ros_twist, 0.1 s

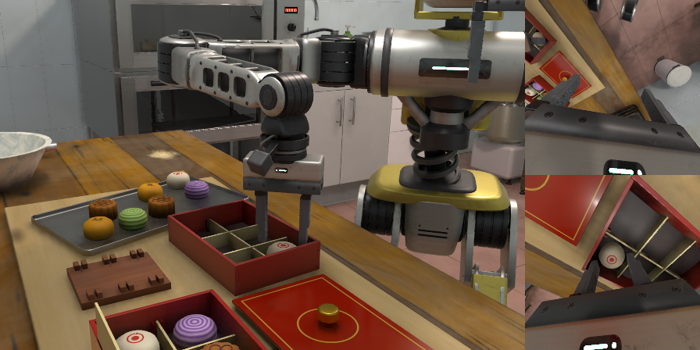R 397 -231 64, 0 0 -100, 9 -100 0, 49. L 398 68 312, 0 0 -100, 0 100 0, 110. Base. Camera 1115 -53 386, -92 -27 -30, -28 96 1

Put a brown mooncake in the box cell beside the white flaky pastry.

right_twist: {linear: {x: -0.055, y: -0.104, z: 0.138}, angular: {x: 0.01, y: -0.02, z: -0.18}}
right_gripper: {position: 0.057}
left_twist: {linear: {x: 0.000, y: 0.000, z: 0.000}, angular: {x: 0.00, y: 0.00, z: 0.00}}
left_gripper: {position: 0.110}
cmd_vel: {linear: {x: 0.000, y: 0.000}, angular: {z: 0.00}}
